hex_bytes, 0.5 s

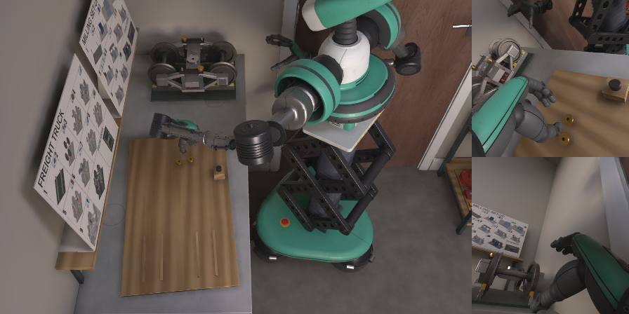R 132 1209 1428, -98 15 -12, -17 -95 25, 96, tips 15 -12 123, 21 106 124, 4 106 125, -13 107 122, -28 104 102. L -163 1219 977, -1 100 0, -54 -1 -84, 36, tips 15 -21 125, 24 -72 125, 7 -72 125, -10 -41 66, -21 -39 59. Base. Camera 1299, -1 79 61, 100 1 0

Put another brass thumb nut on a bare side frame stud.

8008008008008008000008008008008008008008008008008008008008008008008268378F481581380FA13800800800800800800800800800800800800800800800800800800
